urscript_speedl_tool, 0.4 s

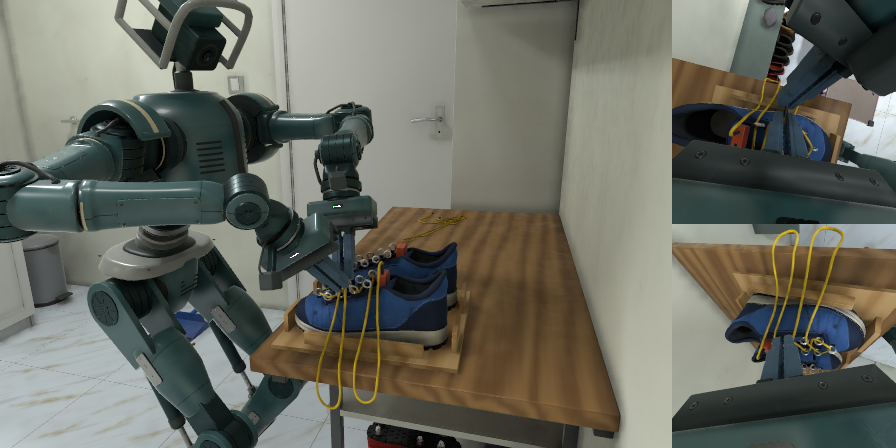R -5 304 758, 58 73 37, -81 54 23, 4. L 5 302 790, 1 89 -46, -95 14 26, 5. Base. Camera 435, -1 27 96, 100 3 0

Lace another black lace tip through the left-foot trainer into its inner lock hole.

speedl(in_tool([0.000, 0.000, 0.000, 0.00, 0.00, 0.00]), a=5) # right
rq_move(212) # right
speedl(in_tool([0.000, 0.000, 0.000, 0.00, 0.00, 0.00]), a=5) # left
rq_move(254) # left
set_base([0.000, 0.000, 0.000])
